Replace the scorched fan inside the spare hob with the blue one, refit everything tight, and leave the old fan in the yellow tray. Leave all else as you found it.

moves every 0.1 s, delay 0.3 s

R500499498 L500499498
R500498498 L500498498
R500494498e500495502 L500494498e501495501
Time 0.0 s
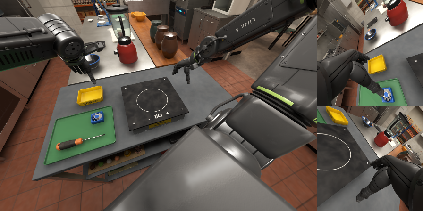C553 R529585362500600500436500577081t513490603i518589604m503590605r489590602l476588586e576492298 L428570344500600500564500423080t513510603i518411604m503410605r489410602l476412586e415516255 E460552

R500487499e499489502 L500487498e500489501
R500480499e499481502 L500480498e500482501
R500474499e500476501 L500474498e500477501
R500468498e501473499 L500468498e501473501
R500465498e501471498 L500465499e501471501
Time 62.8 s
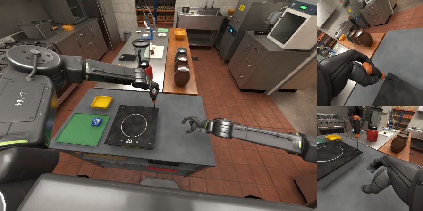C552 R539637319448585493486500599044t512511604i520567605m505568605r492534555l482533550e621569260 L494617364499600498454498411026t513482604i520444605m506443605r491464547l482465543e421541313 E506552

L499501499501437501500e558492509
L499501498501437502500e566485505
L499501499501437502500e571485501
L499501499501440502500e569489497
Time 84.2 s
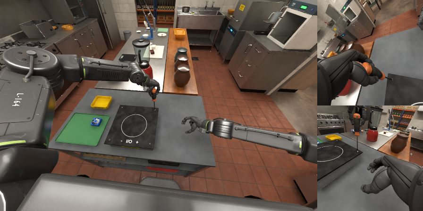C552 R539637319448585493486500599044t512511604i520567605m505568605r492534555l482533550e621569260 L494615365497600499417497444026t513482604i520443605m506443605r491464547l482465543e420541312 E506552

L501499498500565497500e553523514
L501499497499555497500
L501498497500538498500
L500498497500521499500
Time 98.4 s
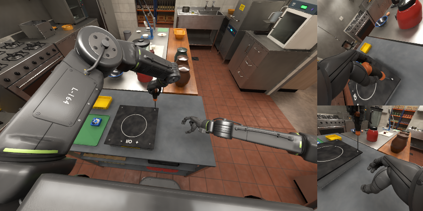C552 R539637319448585493486500599044t512511604i520567605m505568605r492534555l482533550e621569260 L495613364501600500590499456026t514482604i520443606m506443605r491464547l482465543e463532314 E506552

L454495502500557499500e405503493
L454496502500559499500e396519486
L454496502500560499500t500479494i498511497e395532477
L453496503501560499500e403538469
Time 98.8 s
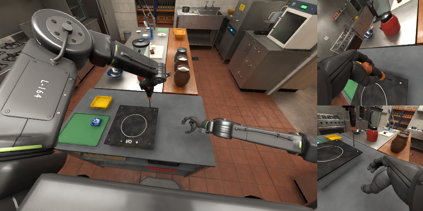C552 R538637319448585493486500599044t512511604i520567605m505568605r492534555l482533550e620569260 L484610365500600499563499422026t514482604i520443606m506443605r491464547l482465543e447525313 E506551

L452496504501560500500e418534464
L452498504501559500500e438523465
L455499504501556499500
L458500505501552499500
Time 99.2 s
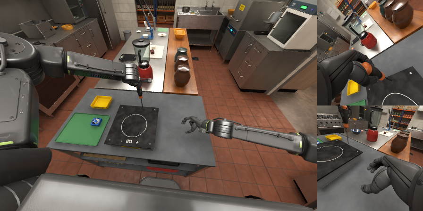C552 R539637319448585493486500599044t512511604i520567605m505568605r492534555l482533550e621569260 L471609366500600498501498400026t513482604i520443606m506443605r491464547l482465543e415532308 E506552

L460499506502550498500
L461499506502551498500
L460500505502554499500
L458501504501557498500
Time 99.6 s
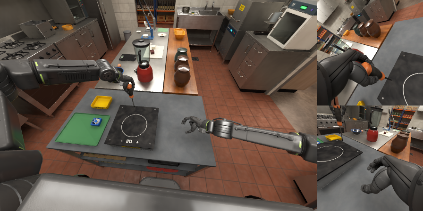C552 R539637319448585493486500599044t512511604i520567605m505568605r492534555l482533550e621569260 L456610368498600497443496418026t513481604i520443606m506443605r491464547l482465543e398539298 E506552

L459501503501558498500
L461501502501557497500e532518528
L468501501501550498500e538507530
L480499500501534498500e532499524
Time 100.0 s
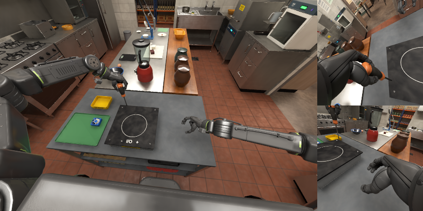C552 R539637319448585493486500599044t512511604i520567605m505568605r492534555l482533550e621569260 L443610370497600498407497463026t513481604i520443606m506443605r491464547l482465543e395549296 E506551

Le521498516
hold
L499498498500502501500
hold
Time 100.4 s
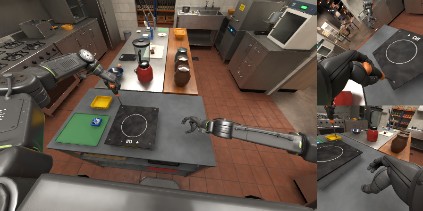C552 R539637318448585493486500599044t512511604i520567605m505568605r492534555l482533550e621569260 L433611371500600500401500511026t513481604i520443606m506443605r491464547l482465543e403553303 E506552

L500499498
hold
hold
L500504498
L500509497
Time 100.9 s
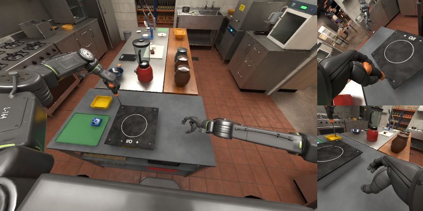C552 R539637319448585493486500599044t512511604i520567605m505568605r492534555l482533550e621569260 L432610371500600500401500515026t513481604i520443606m506443605r491464547l482465543e406552305 E506552

L500513497
L500514498
L500510498
hold
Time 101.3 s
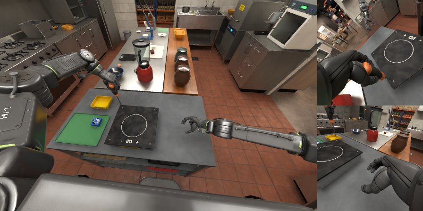C552 R539637319448585493486500599044t512511604i520567605m505568605r492534555l482533550e621569260 L432612371500600500401500515026t513481604i520443606m506443605r491464547l482465543e406553305 E506551

Lt502479494
hold
hold
hold
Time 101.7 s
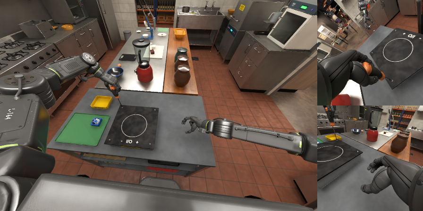C552 R539637319448585493486500599044t512511604i520567605m505568605r492534555l482533550e621569260 L432616371500600500401500515026t513481604i520443606m506443605r491464547l482465543e406555305 E506551

hold
L501498498
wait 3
L500500499500499500500
L500502499
L500504499
L500505498
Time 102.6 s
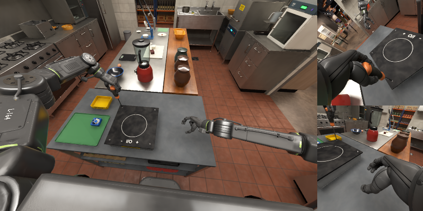C552 R539637319448585493486500599044t512511604i520567605m505568605r492534555l482533550e621569260 L432616370500600500401500515026t513481604i520443606m506443605r491464547l482465543e406555305 E506552

hold
hold
hold
hold
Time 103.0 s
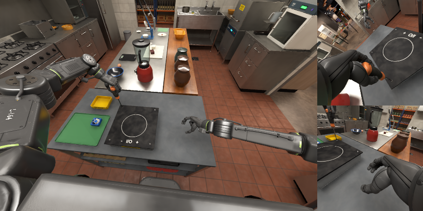C552 R539637319448585493486500599044t512511604i520567605m505568605r492534555l482533550e621569260 L432617371500600500401500514026t513481604i520443606m506443605r491464547l482465543e406556305 E506551

hold
L500500499
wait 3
L501500498500495500500
L501500499500490500500
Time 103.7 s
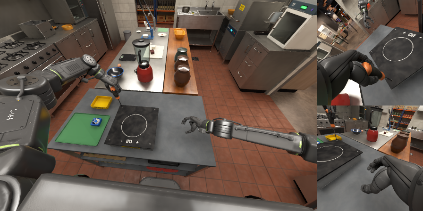C552 R539637319448585493486500599044t512511604i520567605m505568605r492534555l482533550e621569260 L432617371500600500401500514026t513481604i520443606m506443605r491464547l482465543e406556305 E506551

L501500499500479500500
L501500499501468500500e473491481
L501500499501456500500
L500500498501447500500
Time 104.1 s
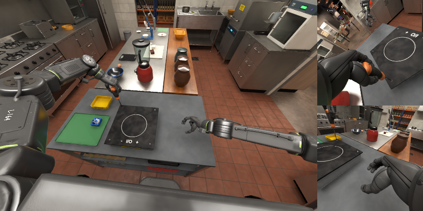C552 R539637319448585493486500599044t512511604i520567605m505568605r492534555l482533550e621569260 L432618371500600500400500508026t513481604i520443606m506443605r491464547l482465543e405556304 E506551

L500500498501441499500e472477472
L500500498501439499500e479476477
L501500498501442498500
L502500498501446498500e496475492
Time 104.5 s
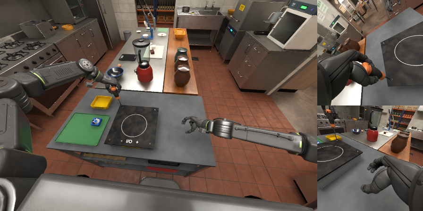C552 R539637319448585493486500599044t512511604i520567605m505568605r492534555l482533550e621569260 L432617371498600499408498461026t513482604i520443606m506443605r491464547l482465543e395552297 E506552

L503500498501448498500e498488496
L503500498501446499500e500505501
L501500500502442500500e501515503
L499500501503439501500
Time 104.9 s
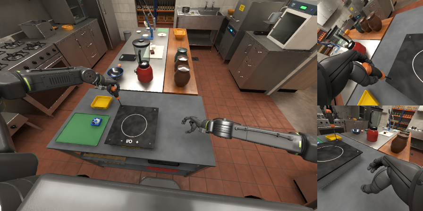C552 R539637319448585493486500599044t512511604i520567605m505568605r492534555l482533550e621569260 L432618371499600498450498413026t513482604i520443606m506443605r491464547l482465543e390544291 E506552

L498499502503437501500
L499500502502437501500t503479495e528502529
L500500501501437501500e535498533
L500500500501437501500e543492536
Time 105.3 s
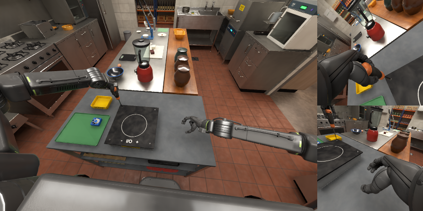C552 R539637319448585493486500599044t512511604i520567605m505568605r492534555l482533550e621569261 L433617371500600498510498401026t513482604i520443606m506443605r491464547l482465543e390546292 E506552

L501500498500437502500e551483536
L500501498500437502500e561475536
L499500498499440502500e566473533
L498500499500445502500e566477528
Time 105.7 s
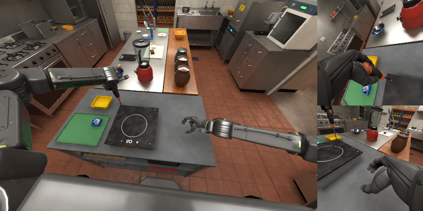C552 R539637319448585493486500599044t512511604i520567605m505568605r492534555l482533550e621569260 L433618371502600499571498430026t514482605i520443606m506443605r491464547l482465543e399546300 E506551

L499499501500456502500e556485520
L499499501501472502500
L499500500500486501500
L499500499
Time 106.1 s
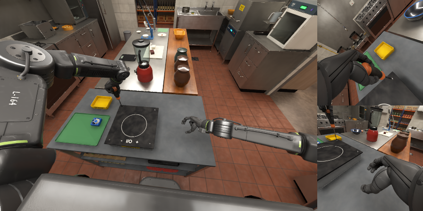C552 R539637319448585493486500599044t512511604i520567605m505568605r492534555l482533550e621569261 L433618371501600499599499486026t514482605i520443606m506443605r491464547l482465543e417538311 E506552

hold
hold
Lt501479494
L499498499500501500500
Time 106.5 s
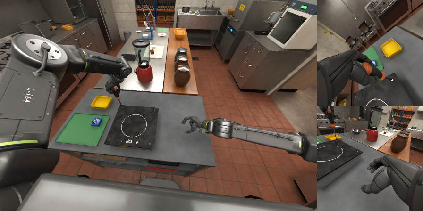C552 R539637319448585493486500599044t512511604i520567605m505568605r492534555l482533550e621569260 L433617371500600500600500504026t514482605i520443606m506443605r491464547l482465543e426535313 E506551

L499494499500502500500
L499492499500508500500
L499493498500519500500
L499495498500533500500e484484490
L499498497500549500500e466490483
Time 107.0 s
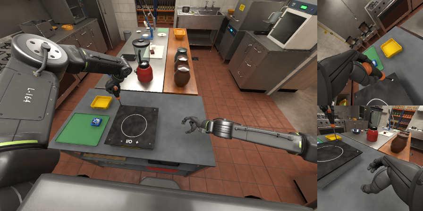C552 R539637319448585493486500599044t512511604i520567605m505568605r492534555l482533550e621569260 L433617371500600500600500503026t514482605i520443606m506443605r491464547l482465543e426535313 E506552

L500499497500562500500e446504475
L501500498500570499500e431522467
L501499499501573499500e427535460
L499498499501574499500e433540456
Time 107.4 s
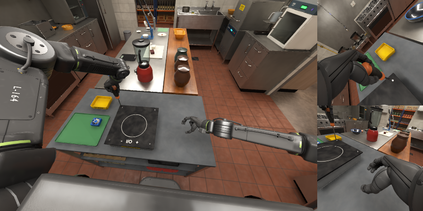C552 R539637318448585493486500599044t512511604i520567605m505568605r492534555l482533550e621569260 L432616371500600499596500473026t514482605i520443606m506443605r491464547l482465543e420531310 E506551

L497496499502573500500e445537457
L497497498502572500500
L497497499502570499500
L498497500502566499500
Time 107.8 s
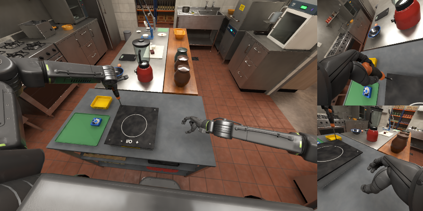C552 R539637319448585493486500599044t512511604i520567605m505568605r492534555l482533550e621569260 L434616371501600498549498413026t514482605i520443606m506443605r491464547l482465543e399539299 E506551

L498497501503561498500
L498497502503559498500
L498497502502560498500
L500497501501564498500e520522523
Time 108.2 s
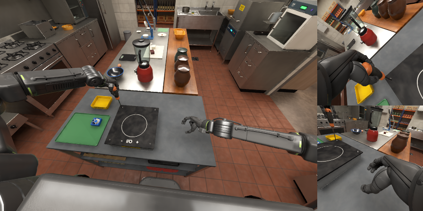C552 R539637319448585493486500599044t512511604i520567605m505568605r492534555l482533550e621569260 L433616370499600497473496404026t514482605i520443606m506443605r491464547l482465543e389545290 E506552

L502497500501569497500
L503497499501568497500
L503498498501559497500
L503498497501544497500
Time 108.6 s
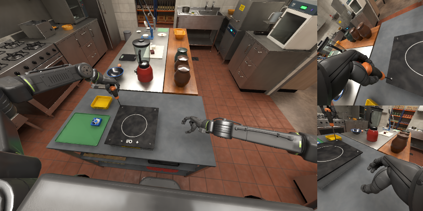C552 R539637319448585493486500599044t512511604i520567605m505568605r492534555l482533550e621569260 L432616371497600498420497441026t514482605i520443606m506443605r491464547l482465543e390551292 E506552

hold
L501498497500512500500
L500499497t500480494
hold
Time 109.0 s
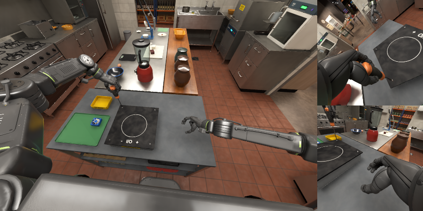C552 R539637319448585493486500599044t512511604i520567605m505568605r492534555l482533550e621569260 L432616371500600500400500503026t514482605i520443606m506443605r491464547l482465543e402557302 E506552

hold
hold
hold
L499499499
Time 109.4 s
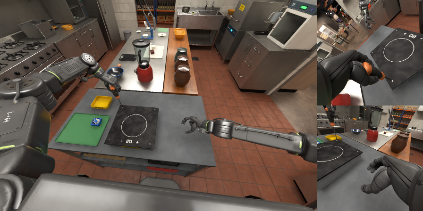C552 R539637319448585493486500599044t512511604i520567605m505568605r492534555l482533550e621569260 L432615371500600500401500514026t513482605i520443606m506443605r491464547l482465543e405558304 E506552

L498499499500501500500e506497504
L498500499
L499501499
L500503498
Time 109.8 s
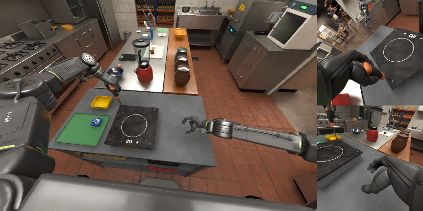C552 R539637319448585493486500599044t512511604i520567605m505568605r492534555l482533550e621569260 L432616371500600500401500514026t513482604i520443606m506443605r491464547l482465543e405558304 E506551

L500504498500499500500
L500504498500496500500
L501502498500490500500
L501501498501479500500
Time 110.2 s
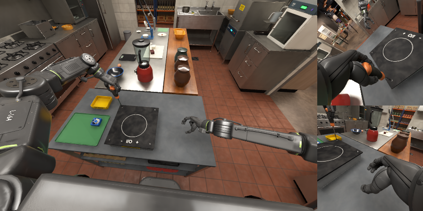C552 R539637319448585493486500599044t512511604i520567605m505568605r492534555l482533550e621569260 L432616371500600500401500515026t513482604i520443606m506443605r491464547l482465543e406557305 E506552

L502500499501468500500
L502500499501456500500
L502500499500447500500t503479495e467486471
L501500499500441500500
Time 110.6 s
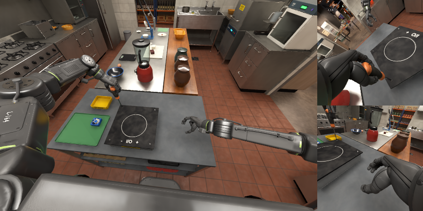C552 R539637319448585493486500599044t512511604i520567605m505568605r492534555l482533550e621569260 L432617371500600500400500505026t512482604i520443606m506443605r491464547l482465543e403557303 E506552

L501500498501439499500
L502500498501441499500e487472484
L503501497502445498500e494478492
L503501498501446498500e498489497
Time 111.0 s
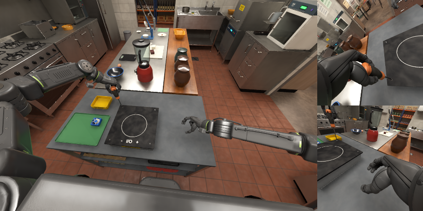C552 R539637319448585493486500599044t512511604i520567605m505568605r492534555l482533550e621569260 L432617371498600499412498453026t513482605i520443606m506443605r491464547l482465543e393553294 E506552

L502501498501443499500
L500500500502440500500
L499500502503438501500
L499500502503437501500e522502524
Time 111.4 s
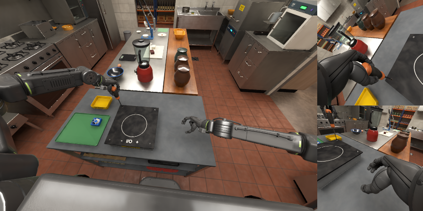C552 R539637319448585493486500599044t512511604i520567605m505568605r492534555l482533550e621569261 L433617371499600498456498410026t513482605i520443606m506443605r491464547l482465543e389546290 E506552

L499500501502437501500
L499500501502437501500e537496534
L500501500501437502500e546489537
L500501499500437502500e554483538
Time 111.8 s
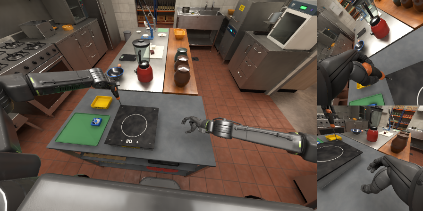C552 R539637319448585493486500599044t512511604i520567605m505568605r492534555l482533550e621569261 L433618371501600498521498402026t513482605i520444606m506443605r491464547l482465543e392547294 E506551

L500501498499437502500e562476536
L499501499500440502500e566475532
L498500499500446502500e565477526
L498500500500459502500e552486518
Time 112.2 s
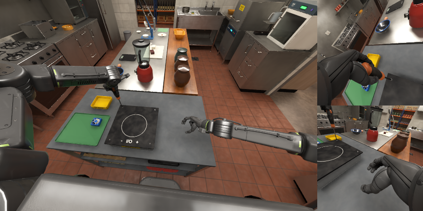C552 R539637319448585493486500599044t512511604i520567605m505568605r492534555l482533550e621569260 L433618371502600500578498438026t513482605i520444606m506443605r491464547l482465543e404544304 E506551

hold
L499500500
hold
L498500499500498500500
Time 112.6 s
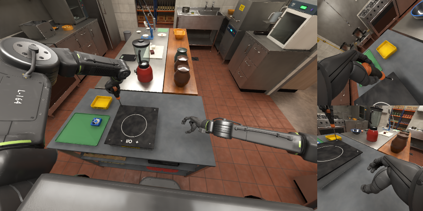C552 R539637319448585493486500599044t512511604i520567605m505568605r492534555l482533550e620569261 L432618371501600500600499493026t513482605i520444606m506443605r491464547l482465543e422536312 E506551

hold
hold
L499498499500501501500
L499494499500503501500
